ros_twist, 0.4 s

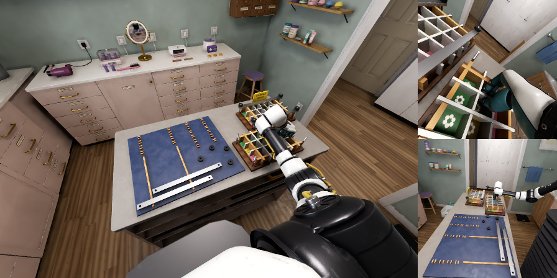R 399 -634 66, 0 -4 -100, -11 -99 4, 1, tips 15 38 125, 24 53 126, 6 55 125, -10 43 56, -22 42 51. Base. Head -26 48. Camera 63 -41 674, 60 -29 -75, -44 -90 0

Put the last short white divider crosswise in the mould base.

twist: {linear: {x: -0.001, y: 0.000, z: -0.009}, angular: {x: 0.00, y: 0.00, z: 0.00}}
gripper: {position: 0.000}
thumb: {thumb_x: 0.000, thumb_y: 0.000, thumb_z: 0.000}
index: {index_x: 0.000, index_y: 0.000, index_z: 0.000}
middle: {middle_x: 0.000, middle_y: 0.000, middle_z: 0.000}
ring: {ring_x: 0.000, ring_y: 0.000, ring_z: 0.000}
little: {little_x: 0.000, little_y: 0.000, little_z: 0.000}
cmd_vel: {linear: {x: 0.000, y: 0.000}, angular: {z: 0.000}}
head: {pan: 0.00, tilt: 0.00}
